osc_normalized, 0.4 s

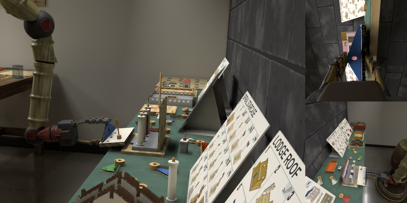R 576 89 45, 93 -34 13, 12 -5 -99, 63. Camera 420 -1356 441, 22 96 -19, 98 -21 4

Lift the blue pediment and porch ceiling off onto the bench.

[-0.007, 0.000, -0.077, -0.021, -0.081, -0.002, 0.07]
